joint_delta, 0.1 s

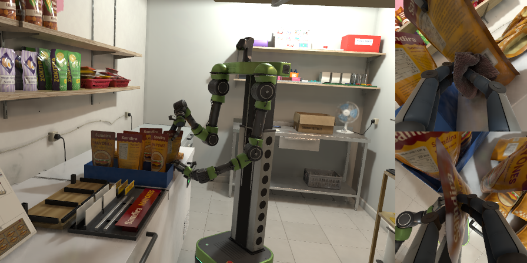R joints 5 1 139 47 -112 103, 469 -177 1080, 42 1 -91, 3 -100 0, 0, tips 0 -8 148, 12 1 144, -12 5 148. L joints -24 -1 71 90 -58 -66, 470 -134 914, 52 -79 33, -46 -58 -68, 0, tips 0 11 145, 12 -7 147, -12 -6 147. Torso joints 680. Base. Camera 1457 1576 1477, -55 -82 -17, -83 55 6

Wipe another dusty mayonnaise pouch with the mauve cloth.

R501500506504497505500t500526485i500487494m500482491 L516497593437451602499t500479489i500520489m500519491 B500500500
